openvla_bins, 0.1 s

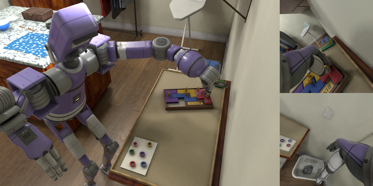R -269 199 632, 5 74 67, 80 37 -47, 96, tips 15 -12 123, 21 106 124, 4 106 125, -13 107 122. L 367 3 1145, 3 73 68, -33 65 -68, 4, tips 15 -36 124, 24 -55 125, 6 -57 125, -10 -44 55. Base. Camera 854, -5 -74 -67

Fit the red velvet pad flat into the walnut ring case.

128 128 128 128 128 128 255 128 128 128 128 128 128 128 128 128 128 128 128 128 130 129 128 128 128 0 128 128 128 128 128 128 128 128 128 128 128 128 128 128 128
